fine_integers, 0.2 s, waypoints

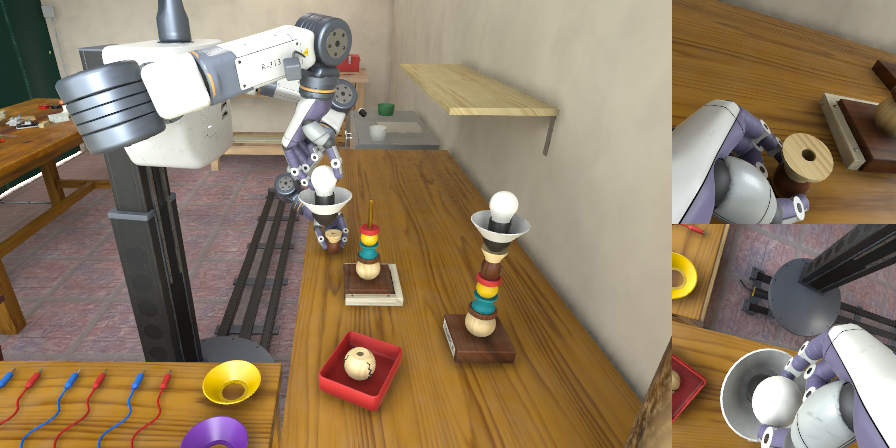R 451 -314 323, 49 -11 -86, -84 19 -50, 25, tips 15 19 124, 15 72 125, 7 45 63, -10 43 56, -22 42 51. L 424 -16 25, 26 -78 -57, -95 -32 0, 17, tips 15 -24 125, 15 -68 125, 7 -43 68, -10 -40 61, -20 -39 55. Base. Camera 576 -1014 588, -13 89 -45, 99 15 1
45101,-31435,32337,-17249,21462,-5776,2478,1516,1886,12428,1548,7248,12524,672,4479,6311,-997,4280,5582,-2210,4210,5092,42438,-1629,2472,19379,-13975,10133,1692,1504,-2385,12472,1522,-6816,12535,662,-4337,6832,-955,-3968,6069,-2047,-3894,5515,0,0,0

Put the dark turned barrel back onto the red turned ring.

45032,-31492,32386,-18550,20056,-5400,986,1619,3416,12153,1718,5689,12167,673,4487,6311,-1007,4303,5562,-2147,4129,5077,42636,-1848,5780,19375,-13974,10142,227,1606,-3635,12165,1660,-5659,12250,662,-4337,6532,-961,-3975,5856,-2053,-3896,5312,0,-5,-1
